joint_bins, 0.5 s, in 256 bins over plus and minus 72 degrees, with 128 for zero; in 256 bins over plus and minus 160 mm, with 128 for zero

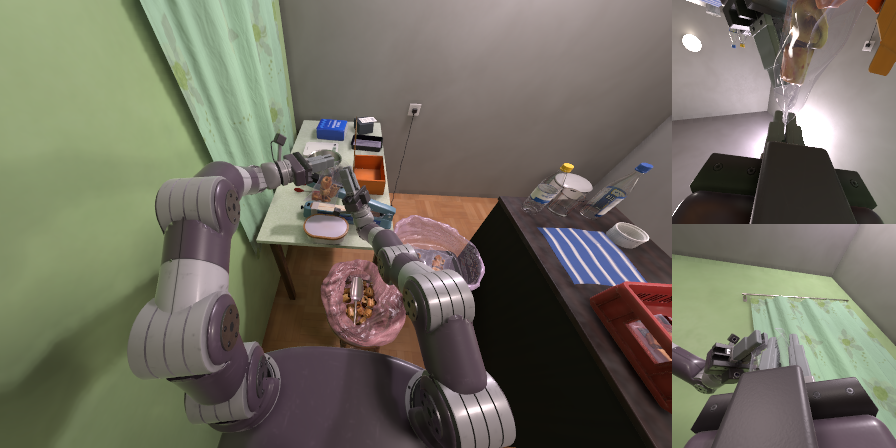R joints -15 63 51 15 -17 -103 47, 621 27 1084, 31 38 87, 91 -38 -15, 17. L joints 10 11 42 72 -78 -70 -127, 597 79 1135, 55 -83 -5, 83 55 -1, 6. Torso joints 629. Base. Head 5 48. Camera 22 8 1504, 66 6 -74, 9 -100 0

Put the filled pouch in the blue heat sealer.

128 127 129 129 128 128 128 21 128 128 128 128 128 128 128 18 128 128 128 128 128 128
